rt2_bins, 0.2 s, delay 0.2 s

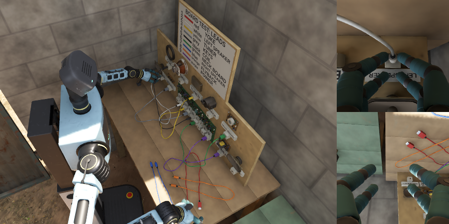R 408 -384 206, 54 20 -82, -34 94 0, 50, tips 19 -33 131, 19 33 131, -19 33 131, -19 -33 131. L 459 623 76, 81 22 -54, -27 96 0, 12, tips 18 14 131, 19 -14 132, -19 -14 131, -19 14 131. Base. Camera 218 -777 1318, 15 65 -75, 97 -22 0

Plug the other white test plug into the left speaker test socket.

0 128 128 128 128 128 128 140 128 128 128 128 128 128 128 128 128 128 128 128 128 128 128 128 128 128 232 129 132 128 128 128 128 128 130 128 128 126 128 128 128 128
